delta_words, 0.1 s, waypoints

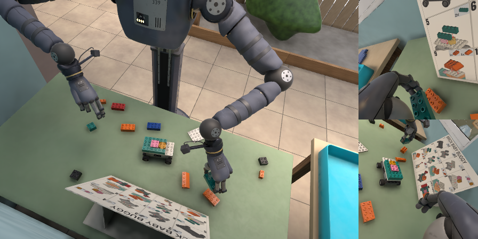R -278 690 538, 0 100 0, 62 -1 -78, 76, tips 15 1 124, 24 93 125, 6 92 125, -10 40 66, -21 39 60. L 182 785 294, 0 100 0, -44 0 90, 58, tips 15 -9 125, 24 -82 125, 7 -83 125, -10 -42 56, -22 -41 51. Base. Camera 883, 6 81 59, 100 -8 0

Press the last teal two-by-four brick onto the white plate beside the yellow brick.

R up 1 tipaway 0 open 1t500499500i500500500m500500500r500501499l500500500 L left 55 up 15 away 53 cw 11 close 14t501479498i498511499m500511498r500500500l500500500 B500500500
